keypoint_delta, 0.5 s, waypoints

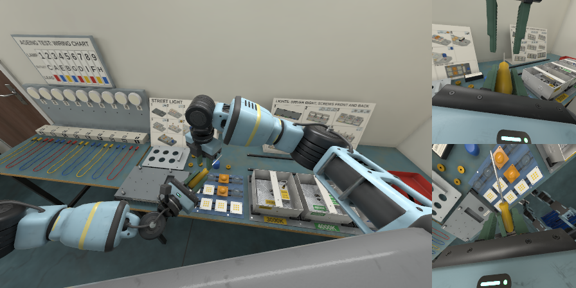R -42 399 338, -1 100 -1, 80 0 -60, 34. L -56 446 317, 60 0 80, 79 16 -60, 27. Base. Head -8 42. Camera 637, 0 67 74, 100 0 0

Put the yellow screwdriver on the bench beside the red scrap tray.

R504542504 L500500500479495516521504484 B500500500 E499499
